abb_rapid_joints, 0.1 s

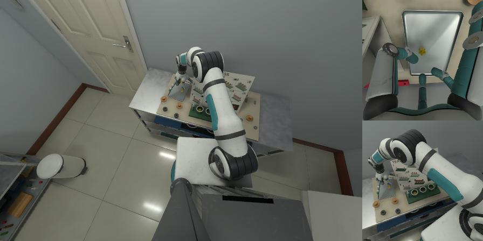R joints -19 64 66 0 49 1, 693 226 98, 0 0 -100, 95 31 0, 40, tips 0 -28 132, 112 -36 129, 16 23 132, -16 22 133, -111 -36 131. Torso joints 797. Base. Camera 3 192 919, 40 2 -92, 6 -100 0
MoveAbsJ [-19.5,64.2,66.1,0.2,49.4,1.1], vmax, fine, tool0;
g_MoveTo 39.7;
Set_thumb [0.0,-28.0,132.3];
Set_index [112.5,-36.5,129.1];
Set_middle [16.2,22.6,132.5];
Set_ring [-16.4,22.3,132.6];
Set_little [-111.1,-36.4,130.7];
Set_torso [796.9];
Set_base [0.0,0.0,0.0];

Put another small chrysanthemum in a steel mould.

MoveAbsJ [-19.5,67.5,64.5,0.2,47.8,0.1], vmax, fine, tool0;
g_MoveTo 39.8;
Set_thumb [0.0,-28.0,132.2];
Set_index [112.0,-36.9,129.4];
Set_middle [16.3,22.7,132.4];
Set_ring [-16.6,22.4,132.5];
Set_little [-112.7,-36.3,128.9];
Set_base [-0.1,-0.1,0.0];
